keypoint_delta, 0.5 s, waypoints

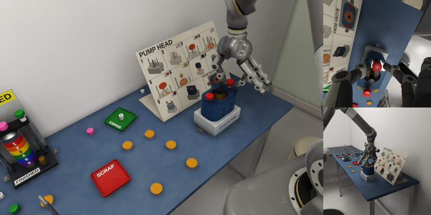R 220 528 706, 3 100 -2, 81 -3 -58, 32, tips 0 -29 176, 30 123 159, 0 27 178, -30 124 157. Base. Camera 703, -5 68 74, 100 7 0

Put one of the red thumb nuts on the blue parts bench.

R503500502535499486452501507t500518495i500499501m500474491r500495504 B500500500
